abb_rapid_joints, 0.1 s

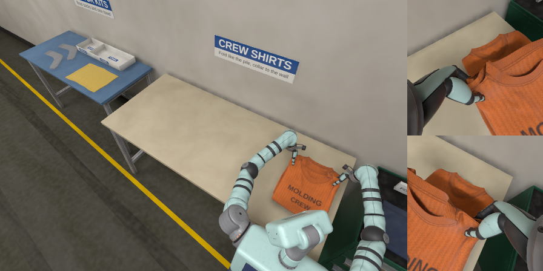R joints 82 26 -34 48 101 -109 76, 641 -80 147, -48 37 -80, 86 0 -51, 4, tips 13 26 106, 18 42 106, 7 43 105. L joints 77 33 -29 53 103 -114 75, 639 153 146, -47 -37 -80, -86 -1 51, 2, tips 12 -27 106, 18 -41 105, 4 -42 106. Torso joints 211. Base. Camera -253 105 1317, 50 40 -77, 59 -81 -3
T_ROB_R: MoveAbsJ [82.0,25.8,-34.4,48.4,101.0,-108.9,76.5], vmax, fine, tool0;
T_ROB_R: g_MoveTo 3.8;
T_ROB_R: Set_thumb [13.0,26.4,106.1];
T_ROB_R: Set_index [18.4,42.4,105.5];
T_ROB_R: Set_middle [7.2,43.2,105.1];
T_ROB_L: MoveAbsJ [76.9,32.7,-29.1,53.1,102.8,-113.8,74.9], vmax, fine, tool0;
T_ROB_L: g_MoveTo 2.1;
T_ROB_L: Set_thumb [11.7,-26.8,105.6];
T_ROB_L: Set_index [18.1,-40.5,105.0];
T_ROB_L: Set_middle [4.4,-42.4,105.9];
Set_torso [211.5];
Set_base [0.0,0.0,0.0];

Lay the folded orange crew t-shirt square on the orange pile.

T_ROB_R: MoveAbsJ [84.6,28.5,-33.5,53.3,105.3,-114.4,82.5], vmax, fine, tool0;
T_ROB_R: g_MoveTo 0.0;
T_ROB_R: Set_thumb [17.4,64.8,87.0];
T_ROB_R: Set_index [14.9,21.6,94.2];
T_ROB_R: Set_middle [4.0,32.8,99.9];
T_ROB_L: MoveAbsJ [79.6,35.5,-28.8,57.7,107.7,-118.7,80.7], vmax, fine, tool0;
T_ROB_L: g_MoveTo 0.0;
T_ROB_L: Set_thumb [16.9,-62.5,87.6];
T_ROB_L: Set_index [14.3,-19.3,93.1];
T_ROB_L: Set_middle [4.2,-30.4,99.2];
Set_torso [187.4];
Set_base [0.0,-0.2,0.0];
